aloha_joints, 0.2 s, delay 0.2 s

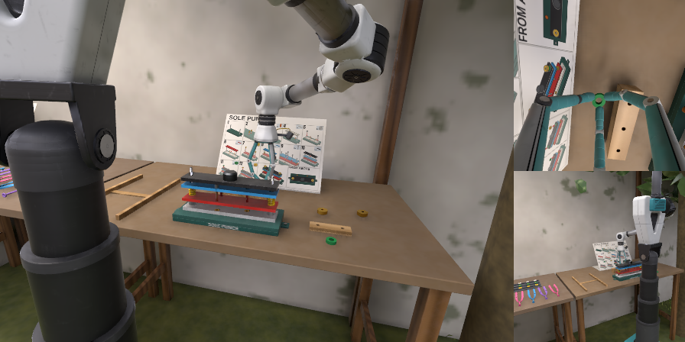R joints 58 52 -75 78 -107 75 60, 545 -312 50, 1 0 -100, -82 57 0, 18, tips 0 -16 198, 14 8 199, -13 8 199. Torso joints 488. Base. Camera -338 -275 351, 96 -1 -29, 0 -100 4
[1.011, 0.905, -1.312, 1.354, -1.874, 1.307, 1.050, 0.10, 0.000, -0.016, 0.198, 0.014, 0.008, 0.199, -0.013, 0.008, 0.199, 0.488, 0.000, 0.000, 0.000]

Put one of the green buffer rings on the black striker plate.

[1.065, 0.938, -1.319, 1.733, -1.899, 1.461, 1.231, 0.02, 0.000, -0.007, 0.195, 0.004, 0.001, 0.195, -0.004, 0.002, 0.195, 0.488, 0.000, 0.000, 0.000]
